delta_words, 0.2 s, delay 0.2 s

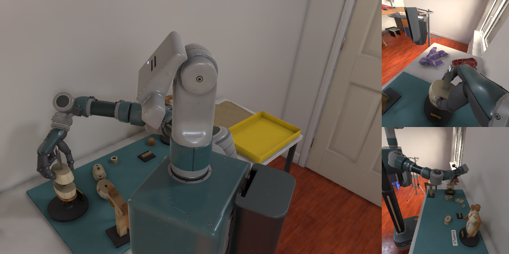R -380 714 822, 33 89 -31, -67 -1 -74, 48, tips 15 13 124, 24 75 125, 7 77 125, -10 43 56, -22 42 51. Base. Camera 891, 3 54 84, 100 -5 0

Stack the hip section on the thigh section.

R down 35 near 1 tipaway 0 close 14t501515498i499492499m500492498r500500500l500500500 B500500500
